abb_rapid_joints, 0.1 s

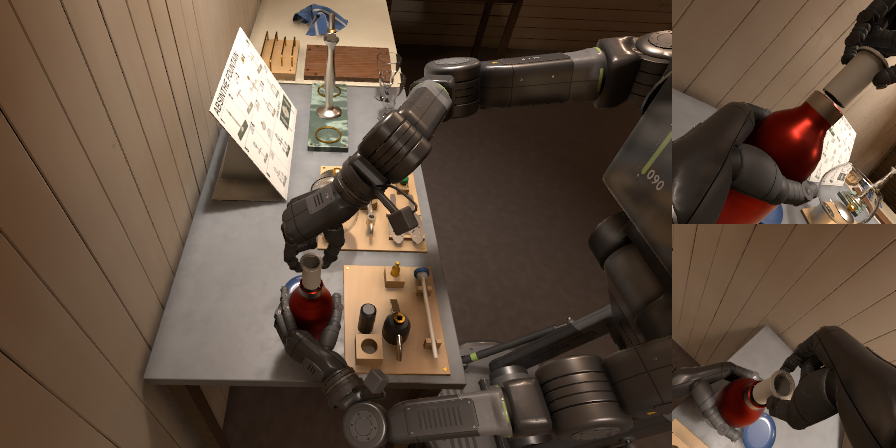R joints 78 12 -71 79 44 -78 52, 587 17 251, 3 1 -100, 98 18 4, 14, tips 15 25 124, 15 63 125, 7 45 62, -10 42 56, -22 42 51. L joints 36 -2 1 37 105 -61 -34, 582 -3 116, -9 -100 -2, -97 9 -21, 68, tips 27 -7 126, 22 -100 126, 4 -82 126, -13 -86 121, -27 -91 108. Torso joints 372. Base. Camera 590 401 762, -7 -67 -74, -100 5 4
T_ROB_R: MoveAbsJ [77.6,12.0,-71.4,78.8,44.0,-78.2,52.3], vmax, fine, tool0;
T_ROB_R: g_MoveTo 14.3;
T_ROB_R: Set_thumb [15.0,24.7,124.1];
T_ROB_R: Set_index [15.2,63.1,125.3];
T_ROB_R: Set_middle [6.6,44.8,62.4];
T_ROB_R: Set_ring [-10.4,42.2,56.2];
T_ROB_R: Set_little [-21.9,41.9,51.4];
T_ROB_L: MoveAbsJ [35.9,-2.5,0.9,37.3,105.0,-61.5,-33.8], vmax, fine, tool0;
T_ROB_L: g_MoveTo 68.2;
T_ROB_L: Set_thumb [27.2,-7.4,125.8];
T_ROB_L: Set_index [21.7,-99.7,125.7];
T_ROB_L: Set_middle [4.0,-81.6,126.0];
T_ROB_L: Set_ring [-12.6,-86.4,121.5];
T_ROB_L: Set_little [-26.9,-91.4,108.4];
Set_torso [371.6];
Set_base [0.0,0.0,0.0];

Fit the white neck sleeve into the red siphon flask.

T_ROB_R: MoveAbsJ [77.7,11.8,-71.4,78.5,44.0,-78.2,52.2], vmax, fine, tool0;
T_ROB_R: g_MoveTo 0.0;
T_ROB_R: Set_thumb [16.2,38.5,121.0];
T_ROB_R: Set_index [17.9,49.4,121.2];
T_ROB_R: Set_middle [6.6,44.8,62.3];
T_ROB_R: Set_ring [-10.6,42.4,56.0];
T_ROB_R: Set_little [-21.5,41.9,51.3];
T_ROB_L: MoveAbsJ [35.6,-2.4,1.7,35.2,105.5,-62.2,-35.3], vmax, fine, tool0;
T_ROB_L: g_MoveTo 53.7;
T_ROB_L: Set_thumb [18.5,-45.1,121.9];
T_ROB_L: Set_index [20.3,-76.4,128.9];
T_ROB_L: Set_middle [4.2,-68.2,122.5];
T_ROB_L: Set_ring [-12.6,-84.3,121.5];
T_ROB_L: Set_little [-27.2,-87.8,109.6];
Set_base [0.0,0.1,0.0];
